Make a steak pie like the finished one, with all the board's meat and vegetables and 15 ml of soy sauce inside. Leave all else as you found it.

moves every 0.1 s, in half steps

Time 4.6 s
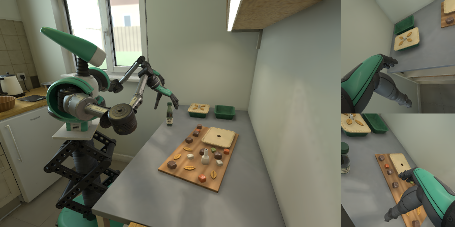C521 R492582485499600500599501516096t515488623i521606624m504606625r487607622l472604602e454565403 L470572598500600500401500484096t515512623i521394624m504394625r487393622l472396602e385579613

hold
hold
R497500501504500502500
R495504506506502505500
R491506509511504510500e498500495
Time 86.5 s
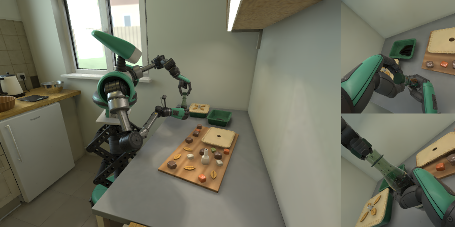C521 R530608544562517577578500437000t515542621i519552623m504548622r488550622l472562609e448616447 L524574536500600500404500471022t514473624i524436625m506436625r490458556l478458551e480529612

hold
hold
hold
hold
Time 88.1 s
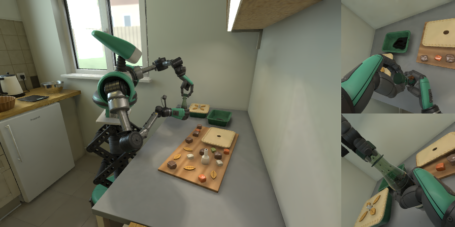C521 R530608544562518576578500437000t515542621i519552623m504548622r488550622l472562609e448616447 L526576536481598494406480471022t514473624i524436625m506436625r490458556l478458551e481534612

L494500499
L494500499
L494500499
Rr500497498 L495500497501500498500
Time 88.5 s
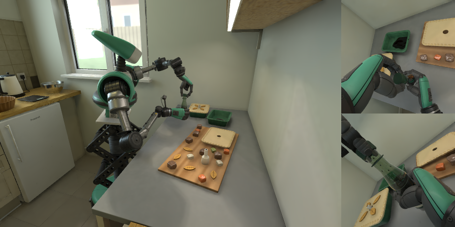C521 R530608544562518577578500437000t515542621i519552623m504548622r488550622l472563609e448616447 L524577536481598494406480471022t514473624i524436625m506436625r490458556l478458551e481534612

L495500497503500490500e495486502
L492500498505500480500
L492502498508500475500
L494502499507500477500
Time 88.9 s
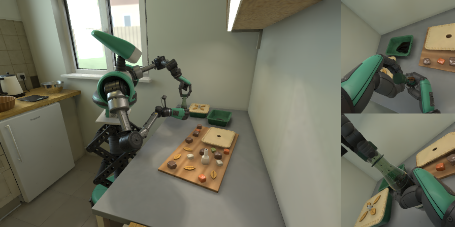C521 R530608544562518577578500437000t515542621i519552622m504548622r488548620l472563609e448616447 L524577536495600499404495471022t514473624i524436625m506436625r490458556l478458551e480531612

L498502499505500485500
L502504501
hold
hold
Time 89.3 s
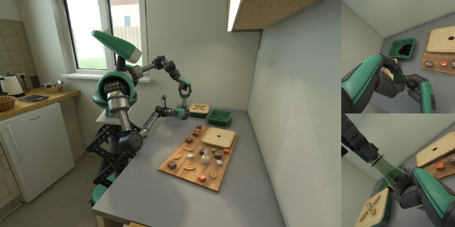C521 R530608544562518576578500437000t515542621i519552623m504548622r488548620l472563609e448616447 L524578536500600500404500471022t514473624i524436625m506436625r490458556l478458551e480530612

hold
L497502501
L498504499
L500504500
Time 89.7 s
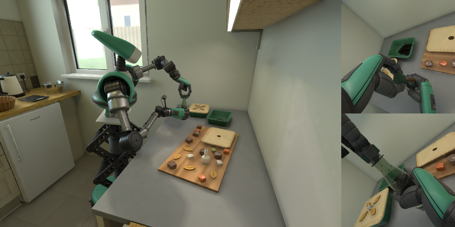C521 R530608544562518576578500437000t515542621i519552623m504548622r488548620l472563609e448616447 L524578536500600500404500471022t514473624i524436625m506436625r490458556l478458551e480530612

L500504500500506500500
L499502502498534499500
L497502501498566499500
L498502504498588499500e478528574
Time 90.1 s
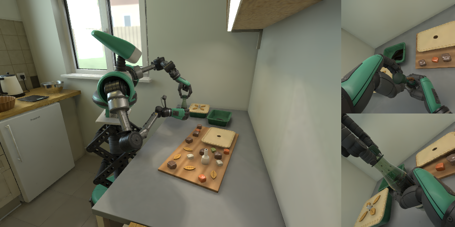C521 R530608544562518577578500437000t515542621i519552622m504548622r488548620l472563609e448616447 L524579536500600500400500504022t514472624i524436625m506436625r490458556l478458551e479533618

L498500504499602502500
L498500504499606502500
L501500503498606499500
L503500504496606498500
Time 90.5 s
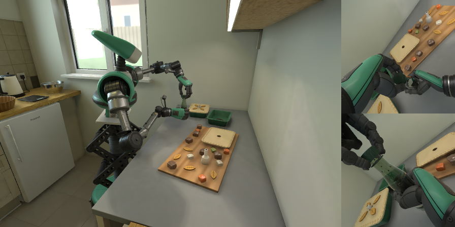C521 R530608544562518576578500437000t515542621i519552622m504548622r488548620l472563609e448616447 L524579536500600501432499574022t515472624i524436625m506436625r490458556l478458551e475542630

L503500504496604500500e509546500
L504500502497604501500
L503500499498606499500
L503500499498608499500e537524431
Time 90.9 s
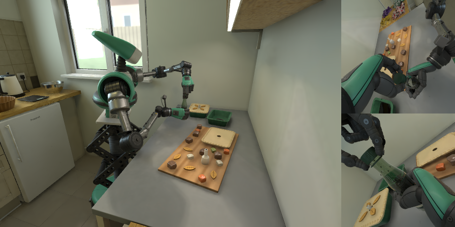C521 R530608544562518576578500437000t515542621i519552623m504548622r488547620l472563609e448617448 L525579537500600500505500600022t515472624i524436625m506436625r490458556l478458551e479552626

L502502501500608500500
L501500498500596500500
L501500498500580500500t503475491i498515494m500509497
L500500500500548500500t501490498i499506498m500503499
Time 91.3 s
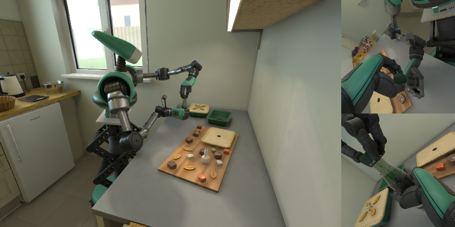C521 R530608544562518576578500437000t515542621i519552623m504548622r488547620l472562609e448617448 L525579536499600499565501576022t515473624i524435625m506436625r490458556l478458551e486553608

Lt500501500i500499500m500499500
Lt499501500i500499500m500499500
Lt499501500i500499500m500498500
Lt499502500i500498500m500498500
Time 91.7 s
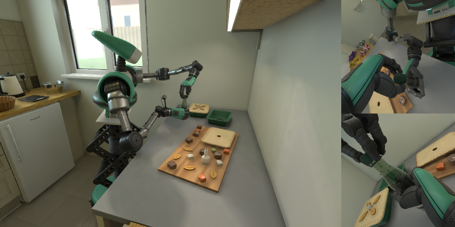C521 R530608544562518576578500437000t515542621i519552623m504548622r488547620l472562609e448617447 L525579537500600500567501574027t515475625i524433625m506434625r490458556l478458551e486553606

Lt499505500i500495500m500495500r500500501l500500501
Lt500506500i500492500m500492500r500500503l500501503
Lt500504500r500501503
Li500498500m500497500r500502507l501502506
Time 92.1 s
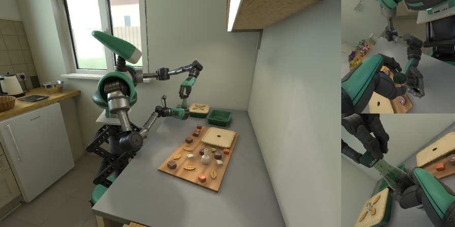C521 R530608544562518576578500437000t515542621i519552623m504548622r488547620l472562609e448616447 L525579537500600500567500574039t515480625i524425625m506426625r490458559l478459554e486553606

Ll500501504
Lr500500504l500500503
Lr500500502l500500502
Lt500499500r500500502
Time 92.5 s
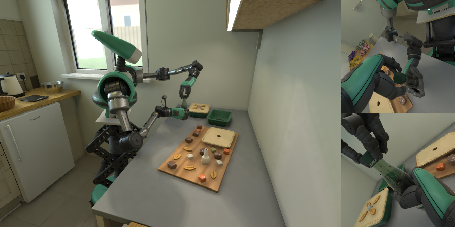C521 R530608544562518577578500437000t515542621i519552623m504548622r488547620l472562609e448616447 L525579537500600500567500574039t515480625i524426625m506427625r490459564l478460558e486553606

L500500500500502500500l501501502
hold
hold
L498498499500466500500e489498539
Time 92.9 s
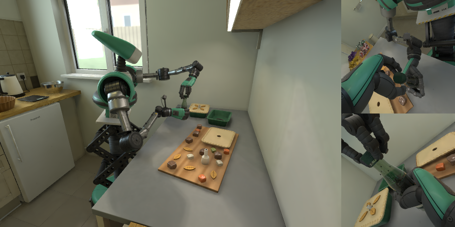C521 R530608544562518577578500437000t515542621i519552623m504548622r488547620l472562609e448616447 L525580536500600500565500576038t515480625i524426625m506427625r490460566l479461559e486553606

L496498500500430500500
L496498503500410500500
Rt505522490m500498499 L498500504500400500500e465490587
L499498502500394500500
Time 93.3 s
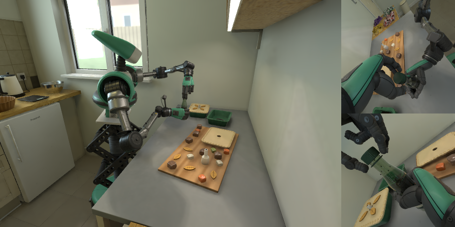C521 R530608544562518577578500437000t515542621i519552623m504548622r488547620l472562609e448616447 L525579537500600501502499600038t515480625i524427625m506427625r490460566l479461559e481552622

L498498499500392500500
L496500498500396500500
L498498499500398500500e478446520
L498498499500396500500
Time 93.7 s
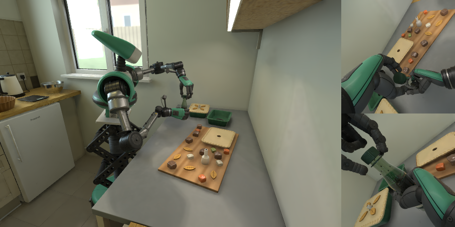C521 R530608544562518577578500437000t515542621i519552623m504547622r488547620l472562609e448616447 L525579537499600501430499572038t515480625i524427625m506427625r490460566l479461559e475543631

L498498499500396500500
L498500499500394500500
L500500500501394498500
L500500500503404499500e521462428
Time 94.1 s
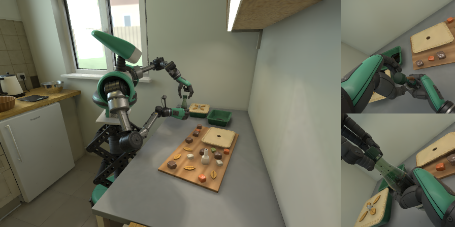C521 R530608544562518576578500437000t515542621i519552623m504547622r488547620l472562609e448616447 L525579537500600499400500503038t515480625i524427625m506427625r490460566l479461559e477534623

L500498500502420501500
L498498499502452501500
L498500499502482501500
hold
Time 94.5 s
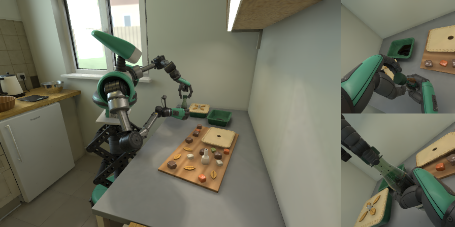C521 R530608544562518576578500437000t515542621i519552623m504547622r488547620l472562609e448616447 L525579537500600500404500473038t515480625i524427625m506427625r490460566l479461559e480530613

hold
hold
L500498500t500497500i500502500m500502500
Lt500494500i500504500m500504500
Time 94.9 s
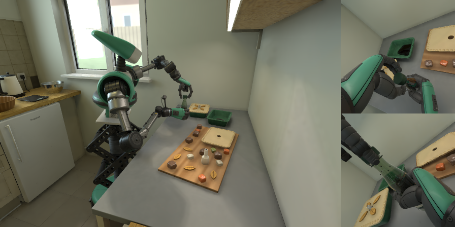C521 R530608544562518577578500437000t515542621i519552623m504547622r488547620l472562609e448616447 L525579537500600500404500473036t515478625i524427625m506428625r490460566l479461559e480530613

Li500504500m500504500
L500500500t500495500i500504500m501504500
Lt500500499i500504500m501504500
Li500504500m500504500
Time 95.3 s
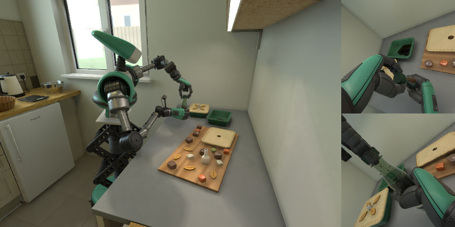C521 R530608544562518577578500437000t515542621i519552623m504547622r488547620l472562609e448616447 L525579537500600500404500473028t515475624i524433625m507433625r490460566l479461559e480530613

Li500504500m500505500
Li500504500m500505500
Lt500501500i499500500m500505500
R498498499500500500500 Lt501495499i499502499m500502499
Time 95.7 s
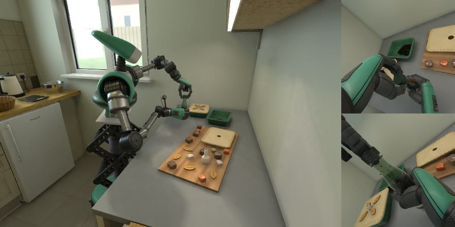C521 R530608544562518577578500437000t515542621i519552623m504547622r488547620l472562609e448616447 L525579537500600500404500473027t515478624i524435625m507437626r490460566l479461559e480530613

Lt502481496i499507498m499506497r500500498l500499498
Rt503522490i500488495l500499500 Lt503471491i499513496m499510495r500500497l501500497
L500498500500506500500t502478494i499510497m499509496
L500498500500534500500t502478494i498512497m500511496r500500497l501500497
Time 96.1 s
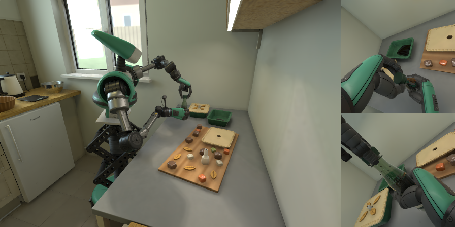C521 R530608543562518577578500437000t515542621i518552623m504547622r488547620l472562609e448616447 L525579537500600500402500478022t515474624i524435625m506437625r490460563l479461557e480530614

L500498500500564500500t502478493i498513496r500500497e484512554
L499498502498588499500t502475492i498514496l500500498
L497498501498600499500t502472491i498515495m499512495r500500497l500500498
L498498499498606499500t503469488i497517494m499513493l500500498e482544558
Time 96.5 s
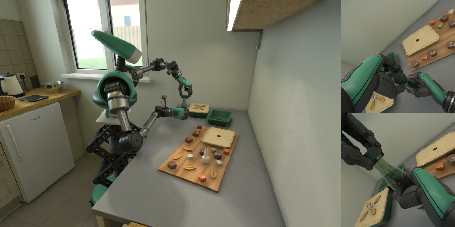C521 R530608544562518577578500437000t515542621i518552623m504547622r488547620l472562609e448616447 L525579537500600501410499543022t515473624i524436625m506438625r490460560l479461554e476536626

L498500499497606501500r500499497l500499498
L500498500497604501500m500513494l500499498
L500498500498604499500t502470489
L500498500498604499500r499499498l500499499
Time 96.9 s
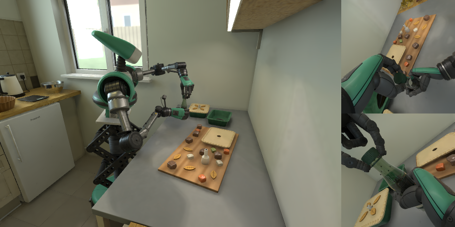C521 R530608544562518576578500437000t515542621i518552623m504547622r488547620l472562609e448616447 L525580537500600501466500594021t516473624i524435625m506438625r490459557l479460552e476546631

L498498499499606502500e532536451
L498498499499606502500
L498498499498606499500r500498499l500499499
L498500499500596500500e529500416
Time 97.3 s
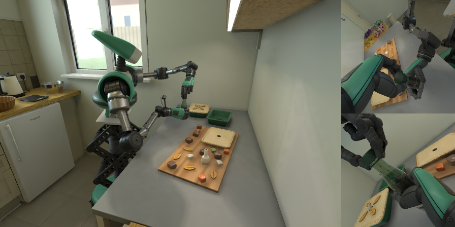C521 R530608544562518576577499437000t515542621i518552623m504547622r488547620l472563609e448616448 L525580536500600499542501591021t519473624i523435625m506440624r490457556l478458551e483553617

L498498499501580498500t498470488m500511495
L497498501501548498500
L496498503500518500500t493469488m500508497
Lt491470488i498519494
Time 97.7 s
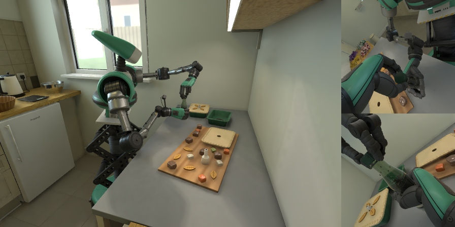C521 R530608544563518576577499436000t515542621i518552623m504547622r488547620l472563609e448617448 L525580536499600499567501575020t522473624i523434625m506441624r490457556l478458550e486552607

R500500500 L498498504503502499500
L499498502
Lt490470488i498519493
Lt494476492i499516495m500507497
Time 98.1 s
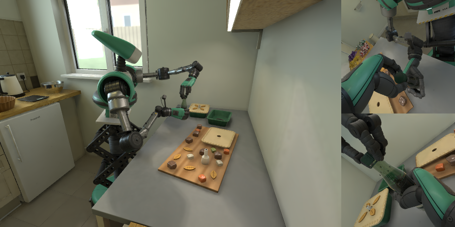C521 R530608544563518576577499436000t515542621i518552623m504547622r488547620l472563609e448617448 L525580536499600500567501574020t521473624i523434626m506441624r490457556l478458550e486552606

Lt496491498i500506499m500503499
Lt501500500i500499500m500499500
Lt500501500i499498500
Lt499501500i499498500m500498500
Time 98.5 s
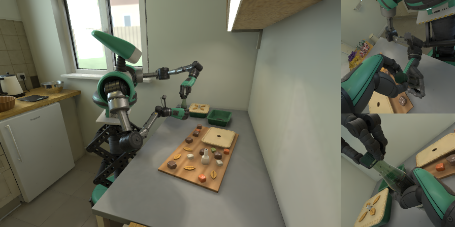C521 R530608544562518576577499437000t515542621i518552623m504548622r488547620l472563609e448617448 L525580536500600500567500574024t522475624i523432626m505439624r490457556l478458550e486552606

Lt499502500i499498500m500498500
Lt499505500i500496500m500493500r500501501l500500501
Lt497509500i500491499m501484500r500502504l500502504
Lt495507500i501492499m502482500l501503504
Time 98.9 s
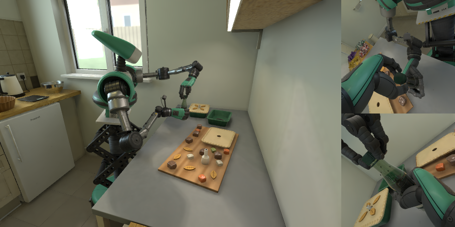C521 R530608544562518576578500437000t515542621i518552623m504548622r488547620l472562609e448616448 L525580537500600500567500574039t520481624i523425626m506428625r490458558l478459553e486552606

Lt495504500i501496499m501489500r500502506l500501504
Lt496501500m500498501r500500504l501500502
Li500501500r500500503l500500502
Rl499498500 L500496500m500503500r500500502
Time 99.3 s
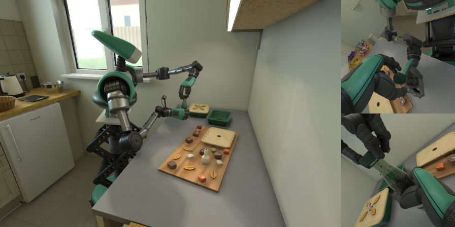C521 R530608544562518577578500437000t515542621i518552623m504548622r488547620l472562609e448616447 L525580537500600500567500574045t516483624i524423625m506423625r490459563l478460556e486552606

L500476500r500500502l500500502
L500454500m500501500r500500502
Rl500497500 L498448499r500500502l501500502
L498454499
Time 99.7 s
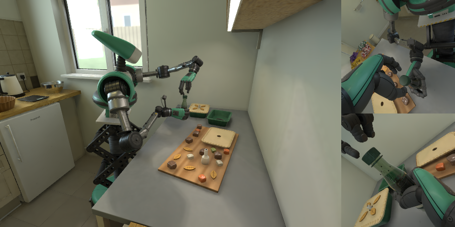C521 R530608544562518577578500437000t515542621i518552623m504547622r488547620l471561609e448616447 L525571536500600500567500574045t515483624i524423625m506424625r490459565l478460558e486548605

L499472502r500501501
Rt503522490i501487495l501497499 Ll500500501
hold
hold
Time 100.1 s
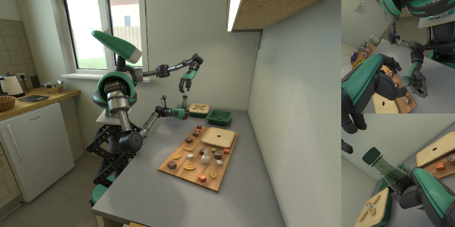C521 R530608544562518577578500437000t515542621i517552623m504547622r488547620l471560609e448616447 L525568537500600500567500574045t515483624i524423625m506424625r490460566l479460559e486547604

Re512492495
Re533476483 L498498499
Re550462476
Re554456478
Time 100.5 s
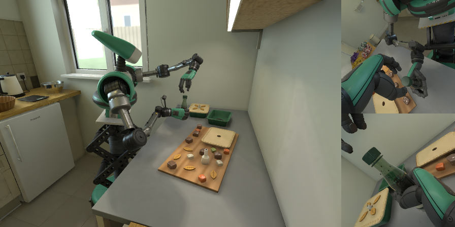C521 R530608544562518577578500437000t515542621i517552623m504547622r488547620l471560609e454612444 L525568537500600500567500574045t515483624i524423625m506424625r490460566l478460559e486547604

R501498498e552454482 L500500500
Re548454484
Re547454488
Rt502522491i502486494l500499500e545452491
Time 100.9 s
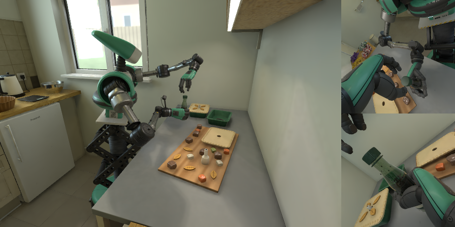C521 R530608544562517577578500437000t515542621i517552623m504547622r488547620l471560609e464602441 L525568537500600500567500574045t515483624i524423625m506424625r490460566l478460559e486547604

R501498498e540456496
Re526472497
hold
R498498499
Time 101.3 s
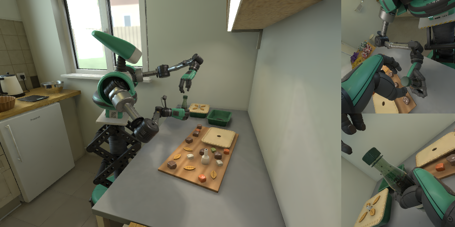C521 R530608544562518577578500437000t514541621i517552623m504547622r488547620l471560609e470596440 L525568537500600500567500574045t515483624i524423625m506424625r490460566l478460559e486547604

hold
hold
R472500502498506499500e483526512
R442502504499514497500e463556524
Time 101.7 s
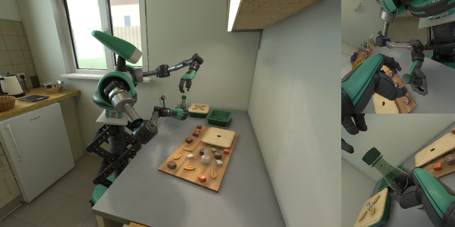C521 R526608544564518575576499435000t514541621i517552623m504547622r488547620l471560609e469598441 L525568537500600500567500574045t515483624i524423625m506424625r490460566l478460559e486547604

R414504506499520497500e443580538
R399504505498524495500e435582548
R406516504498524495500e437568549
R423528506499520497500e438556543
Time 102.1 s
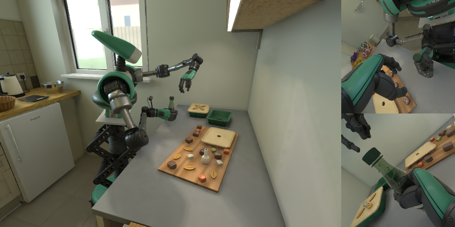C521 R507611544576516563564497423000t514541621i517552623m504547622r488547620l471560609e456614449 L525568537500600500567500574045t515483624i524423625m506424625r490460566l478460559e486547604

R451538504501512498500e452536525
R477538502501506498500e475516510
R494524499t501522490i503485494
hold
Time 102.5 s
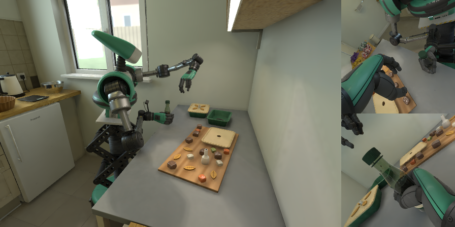C521 R503617544579515560561496421000t514541621i517552623m504547622r488547620l471560609e449619453 L525568537500600500567500574045t515483624i524423625m506424625r490460566l478460559e486547604

hold
hold
R508506506499500502500 L481504502500506500500t500503500i500497500m500497500e498500513
R515514510 L463512502500514500500e494506524
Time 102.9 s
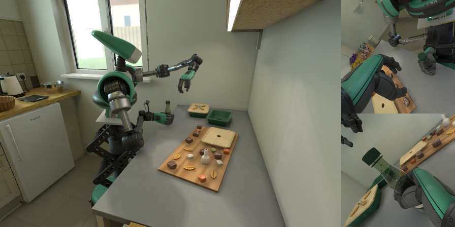C521 R504619545579515559561496421000t514541621i517552623m504548622r488547620l471560609e449619453 L522569537500600500570500572047t515484624i524422625m506422625r490460566l478460559e486547605

R512516506 L446518504500522500500
R504516502 L434522507500526500500t500501500
L425524507500528500500
L423528506499528502500
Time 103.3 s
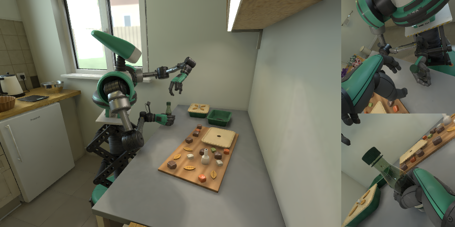C521 R505620545579515560561496421000t514541621i517552623m504548622r488547620l471561609e449619454 L508574538501600500582499557050t515486624i524421625m506421625r490460566l478460559e485551611

L433536504499524502500e494522526
L446538504499518502500
R500506500 L462534505501510503500
Rl499499500 L474524503499504502500
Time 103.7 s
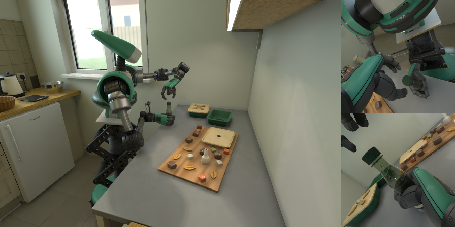C521 R505620545579516560561496421000t514541621i517552623m504548622r488547620l471561609e449619454 L497582539500600500588500547050t515486624i524421625m506421625r490460566l478460559e483556616

L488514501500502500500
hold
hold
hold
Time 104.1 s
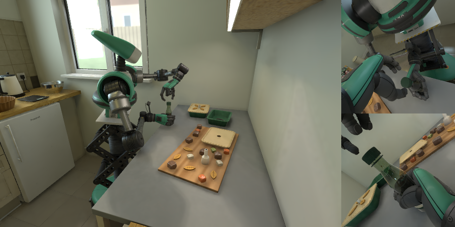C521 R505620545579516560561496421000t514541621i517552623m504548622r488547620l471561609e450619454 L496583539500600500588500547050t515486624i524421625m506421625r490460566l478460559e483557617

R500504500 L504520502t500498500i500502500m500502500
R500500500 L507540504t500494499m500503499
L505544503t500497500m500502500
L503536499t500495500i500505500m500505500
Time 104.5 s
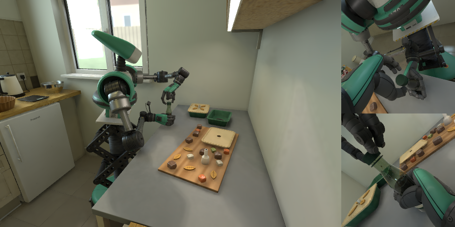C521 R505620545579516560561497421000t514541621i517552623m504548622r488547620l470561609e450619454 L497591539500600500588500547044t515482624i524422625m506423625r490460566l478460559e483561618

L500522500
Lt500497500i500505500
L500500500t500490499i500504500m500505499r500500499l500500499
Rt500522490l499498500 Lt500499500i500501500m500502500r500499500l500501500
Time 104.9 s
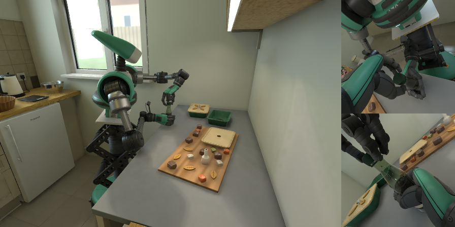C521 R505620545579516560561497421000t514541621i517552623m504548622r488547620l470561609e449619454 L497593539500600500588500547032t515476624i524429625m506429625r490460565l478460559e483562618

Lt500497500i500504500m500505500
Lt500503500i500504500r500500501
Li500504500m500504500
Ri502485493l500497500 Li500504500m500505500
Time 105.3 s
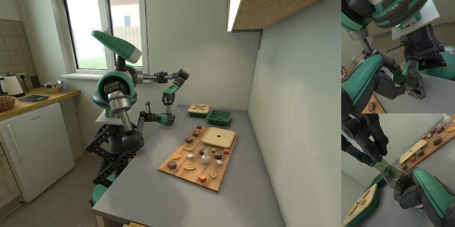C521 R505620545579516560561496421000t514541621i517552623m504548622r488547620l470561610e449619454 L497593539500600500588500547030t515478624i524433625m506433625r490460566l478461559e483562618

Li500504500
Ri500487494 Li500504500m500505500
Ri496498500l499495499 Li500499500m500505500
Li500499500m500502500
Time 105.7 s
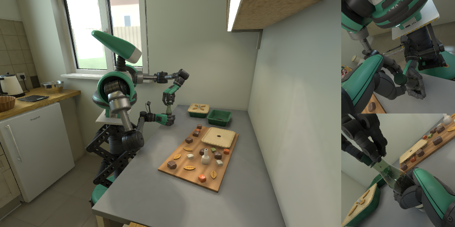C521 R505620545579516560561497421000t514541621i520551623m504548622r488547620l470561610e449619454 L497593539500600500588500547027t515478624i524434625m506438626r490460566l478461559e483562618

Ri500490496l501495499 Lt500490498i499505498m500503498r500500499l501499499
Lt501479495i499511497m500508496r500500497l501499498
Lt501481495l501499497
Lt502482495i499510497m500509496r500500497
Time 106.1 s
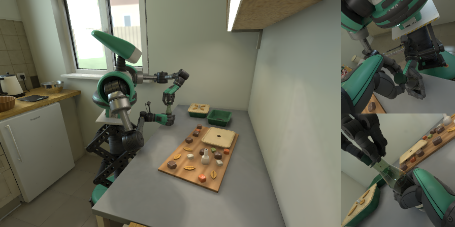C521 R505621545579516559561496421000t514542621i521551623m504548622r488547620l471561610e449619454 L497593539500600500588500547022t515474623i524435625m506438625r490460564l479460557e483562618

Lt502481495i498511497m500510496r500500497l500500498
Lr500500497l500500498
Rt501521491l501496499 Lr500500497l500500498
Lm499509496r500500497l500499498
